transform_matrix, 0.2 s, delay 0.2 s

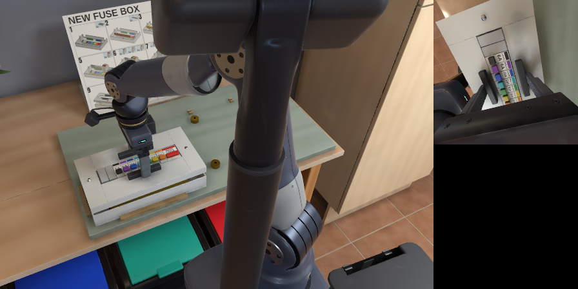R 392 205 104, -1 0 -100, 100 10 -1, 86. Camera -290 292 806, 66 -28 -70, -36 -93 3
matrix: -0.096 0.995 -0.006 0.392 0.995 0.096 -0.003 0.205 -0.003 -0.006 -1.000 0.104; gripper: 0.086

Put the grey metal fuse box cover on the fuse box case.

matrix: -0.096 0.995 -0.005 0.393 0.995 0.096 -0.002 0.205 -0.002 -0.005 -1.000 0.098; gripper: 0.076
